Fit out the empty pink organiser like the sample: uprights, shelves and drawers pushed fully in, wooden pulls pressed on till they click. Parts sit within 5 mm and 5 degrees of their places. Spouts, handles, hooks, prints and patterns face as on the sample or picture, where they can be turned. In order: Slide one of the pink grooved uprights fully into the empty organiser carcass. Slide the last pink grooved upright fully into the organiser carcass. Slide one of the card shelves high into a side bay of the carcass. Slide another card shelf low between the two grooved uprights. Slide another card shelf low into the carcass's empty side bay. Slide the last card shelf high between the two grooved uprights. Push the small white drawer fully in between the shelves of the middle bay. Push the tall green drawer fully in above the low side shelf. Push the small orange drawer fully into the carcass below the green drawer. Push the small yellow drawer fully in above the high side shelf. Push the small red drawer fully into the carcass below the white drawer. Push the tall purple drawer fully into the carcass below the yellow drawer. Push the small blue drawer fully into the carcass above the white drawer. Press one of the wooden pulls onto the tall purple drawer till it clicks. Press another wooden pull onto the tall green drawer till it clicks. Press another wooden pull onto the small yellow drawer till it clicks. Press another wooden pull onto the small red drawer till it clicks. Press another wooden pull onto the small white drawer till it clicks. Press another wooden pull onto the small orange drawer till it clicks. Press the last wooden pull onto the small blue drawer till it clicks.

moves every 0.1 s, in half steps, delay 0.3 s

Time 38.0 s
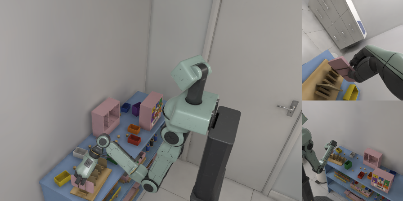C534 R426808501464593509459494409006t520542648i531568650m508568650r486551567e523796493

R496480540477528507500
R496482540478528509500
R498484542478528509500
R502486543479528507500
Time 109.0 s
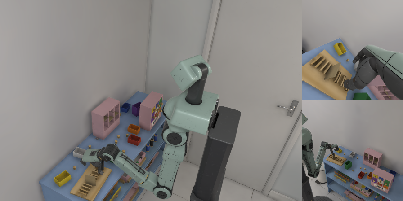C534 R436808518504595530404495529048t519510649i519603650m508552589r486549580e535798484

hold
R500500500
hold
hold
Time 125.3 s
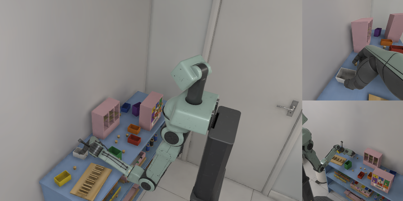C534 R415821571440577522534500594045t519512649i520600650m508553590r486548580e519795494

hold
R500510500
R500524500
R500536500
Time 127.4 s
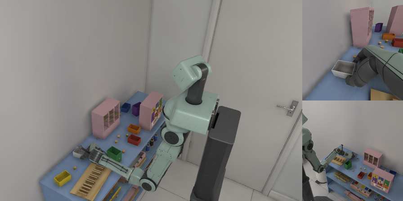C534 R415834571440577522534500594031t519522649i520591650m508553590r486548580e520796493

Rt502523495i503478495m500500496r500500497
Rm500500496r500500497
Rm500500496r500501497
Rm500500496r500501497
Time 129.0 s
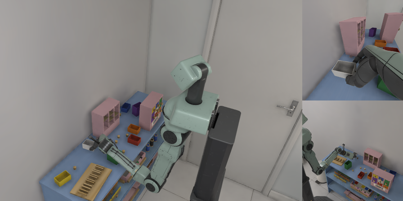C534 R434820581442578521537502593028t520524648i520589650m508554575r486551567e529797492

R576468564498506498500
R564472576498508498500
R554474585500508500500
R548478590504506501500
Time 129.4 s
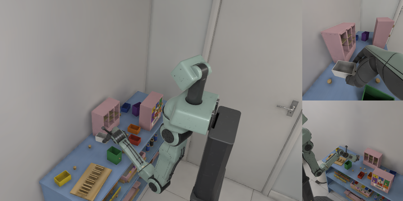C534 R454813593444580522541503591028t520524648i520589650m508554575r486551567e532797494

R543480591506504503500
R537484590508504503500
R528490575508504503500
R515494553508502503500
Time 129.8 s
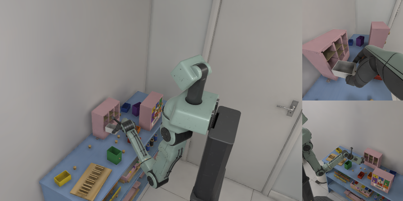C534 R466808612445580525545503589028t520524648i520589650m508554575r486551567e529796503

R504496529506502503500
hold
R500500500
hold
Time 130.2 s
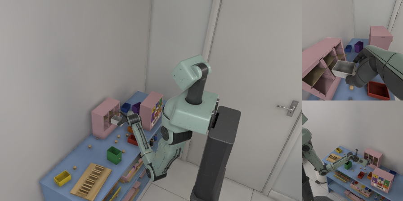C534 R471805627443577529546500589028t520524648i520589650m508554575r486551567e528794510

hold
hold
R496500501
R492500501
R490498503502500502500
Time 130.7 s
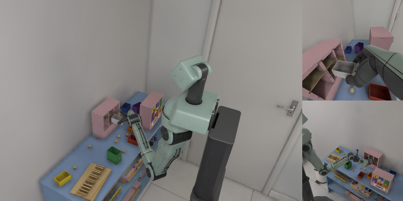C534 R471805628443576530547500589028t520524648i520589650m508554575r486551567e528794510

R490498503
R490500503
R489500505
R489498505
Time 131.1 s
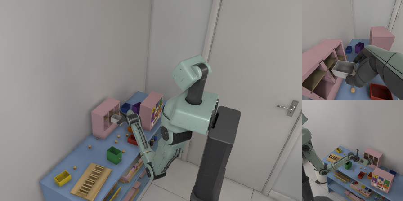C534 R469805628442576531547500588028t520524648i520589650m508554575r486551567e528794510

R489500505
R491500505
R491500505
R491500505
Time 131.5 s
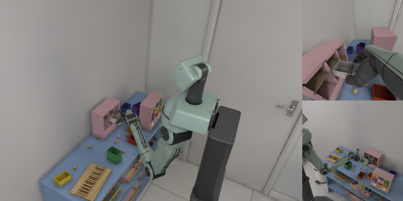C534 R467805629442576531547500589028t520524648i520589650m508554575r486551567e527793512

R491500507
R489498506
R489498505
R489500505
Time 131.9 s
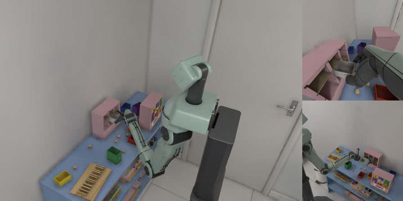C534 R464805630442576531547500588028t520524648i520589650m508554575r486551567e525793513

R489500505
R491500505
R491500505
R489500505
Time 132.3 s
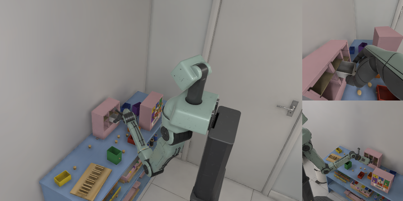C534 R462805631442576531547500588028t520524648i520589650m508554575r486551567e524792515

R489498505
R491498505
R491500505
R491500505
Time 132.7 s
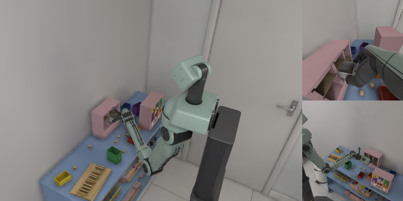C534 R460805633442576531547500589028t520524648i520589650m508554575r486551567e523791516

R489500505
R489500506
R489500506
R491498505
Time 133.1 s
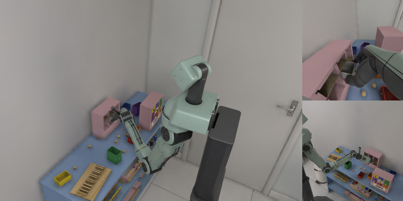C534 R458805634442576531547500588028t520524648i520589650m508554575r486551567e521791517

hold
R498500500
hold
hold
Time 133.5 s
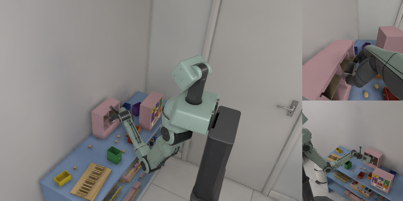C534 R456805635442576531547500588028t520524648i520589650m508554575r486551567e520790519

Rt502517497i502483497
Rt500506499i500494499
Rt500499500i500501500
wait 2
Rt500499500i501500500
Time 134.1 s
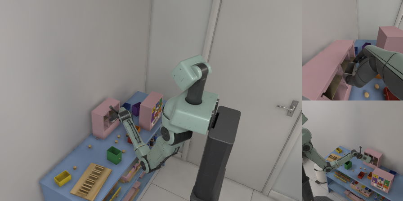C534 R456805635442576531547500588029t520524648i520590650m508554575r486551567e520790519

Rt500498500i500502500
Rt500494500i500506500m500499504r500499504
Rt500494500i499506500m500498508r500497507
Rt500496500i499503500m500499510r500497508
Rm500499508r500499507
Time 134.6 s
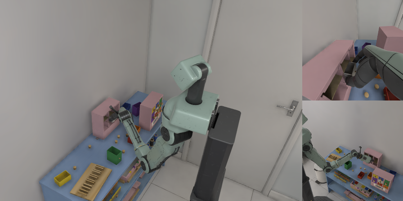C534 R456805635442576531547500588035t519520648i520593650m508554576r486551568e520790519

Rm500500506r500500505
Rr500500504
Rm500501502r500500502
R502500498
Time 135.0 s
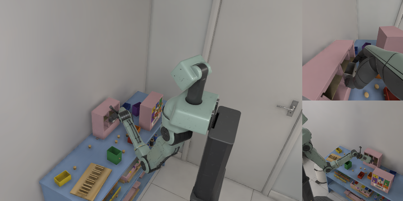C534 R456805635442576531547500588039t519516648i519597650m508552587r486548577e520790519

R507500497m500500501
R513500494
R522498485
R529498478
R522496471
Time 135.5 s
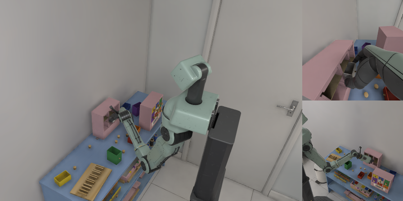C534 R457805634442576531547500589040t520516648i519597650m508552589r486548579e521790518

R507494463
R490490460
R477492466
R470496484
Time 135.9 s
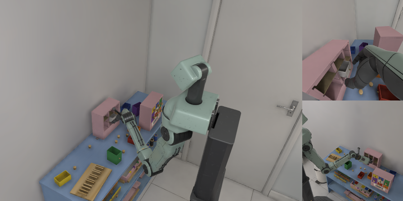C534 R462804629442576531547500588040t519516648i519597650m508552590r486548579e525793512

R471498502500500500500
R472498512
R474498514
R476500511
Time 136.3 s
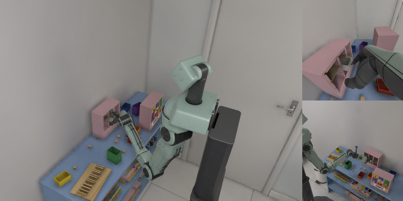C534 R456803624442576531547499588040t519516648i519597650m508552590r486548579e523793511

R480500509
R487498506
R493500505
R496500501
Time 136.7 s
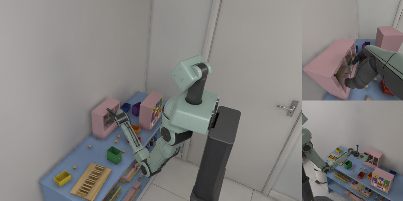C534 R451803626442576531547500588040t519516648i519597650m508552590r486548579e520791514

hold
Ri501501500
hold
R500500502t500499500i501502500
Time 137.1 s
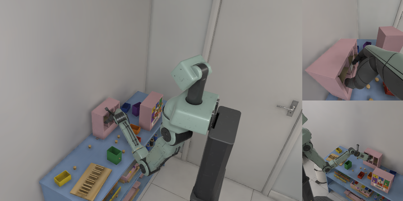C534 R450803627442576531547500588039t519516648i519596650m508552590r486548579e519791515

R504500499t500497501i502505501
R511500495i502506501
R522500489i501504500
R533500481t500499500i499500500
R535502465498502498500
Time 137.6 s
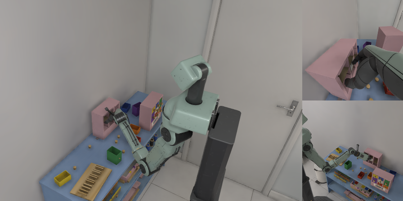C534 R450803627442576531547500588043t519514649i520599650m508552590r486548579e520791514

R530502446497502493500
R525504427494502489500
R521506414492504487500
R517506408492504487500
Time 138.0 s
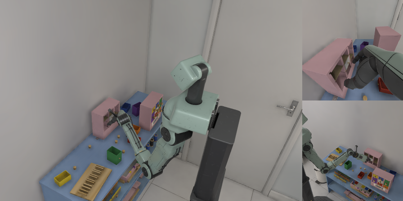C534 R458803619444577531548500588045t519512649i520601650m508552590r486548579e524794508

R518506406490504484500
R518508406490504484500
R518508406490504484500
R518506406488504484500
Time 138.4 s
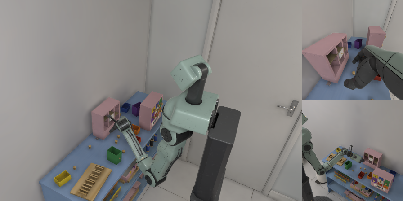C534 R462804601452583528550500587045t519512649i519601650m508552590r486548579e529797497

R517506408488504484500
R517510412490502486500
R514510419490502486500
R511510441491502491500
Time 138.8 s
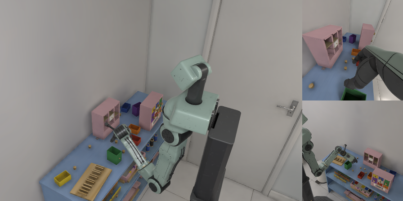C534 R467806581463590524553500585045t519512649i519601650m508552590r486548579e534798490

R507510465495502493500
R502506484
hold
R500500500
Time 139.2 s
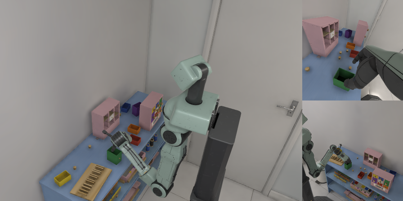C534 R470808565470593520555500584045t519512649i519601650m508552590r486548579e537798486

hold
hold
hold
R500508500
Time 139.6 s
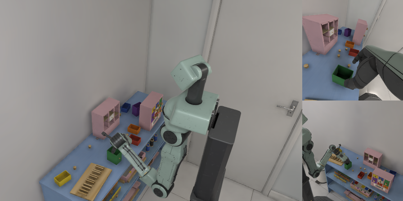C534 R470809564471594519555500583045t519512649i519601650m508552590r486548579e537798486

R500520498
R500532498
R500540498
R500544498
R500544500
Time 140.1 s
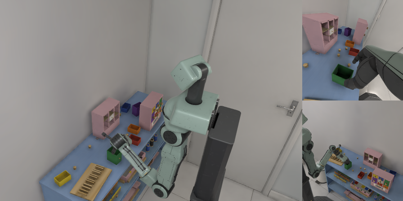C534 R470813564472594519555500583045t519512649i519601650m508552590r486548579e539798485

R500538500
R502532500
R500522500
R500512500
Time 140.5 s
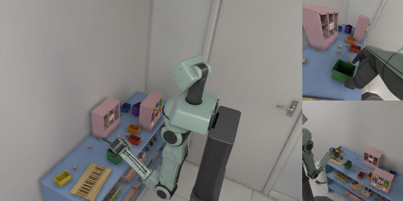C534 R470822564472594519555500583045t519512649i519601650m508552590r486548579e542798483

R500504498
R500502500
hold
hold
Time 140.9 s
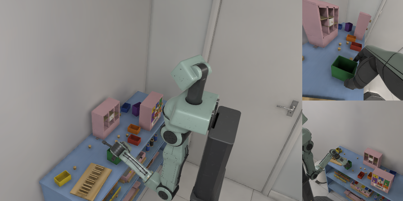C534 R470825564472594519555500583045t519512649i519601650m508552590r486548579e543798482

Rt500501500
Rt500505500i500497500
Rt500508500i500493500
Rt500511500i500490500
Rt500510500i500489500
Rt500503499i500496499
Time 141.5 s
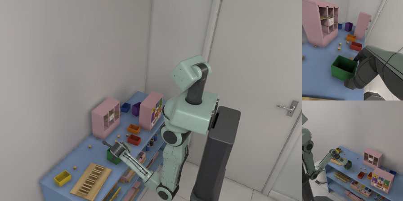C534 R470825564472594519555500583042t520515649i519599650m508552590r486548579e543798482

Rt501511498i502488498m500500497r500500498
Rt502520496i503480496m500499496r500500496
Rt502525494i503476494
Rm500500496r500500496
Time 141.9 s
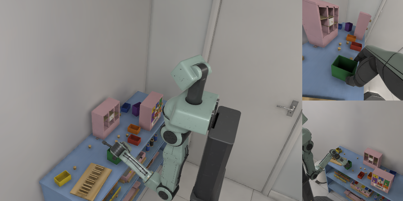C534 R470825564471594519555500583030t519522649i519591650m508552590r486548579e543798482

Rt502526494i503475494m500500496r500500497
Rt502525495m500500496r500500497
Rt501524495i503476495m500500496r500501497
R500498500t502522495i503478495m500500496r500501497
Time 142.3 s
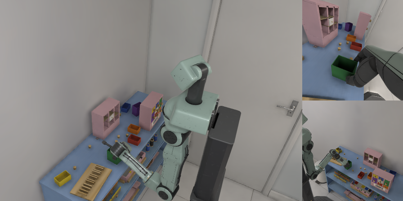C534 R470825564472594519555500583027t520524648i520589650m508552584r486548575e543798482

R500494500t502521496i503479496m500500496r500501497
R500486500t502519496i503481496m500501497r500501497
R501474510498498500500t501518496
R502466527i502482497m500502499r500501498
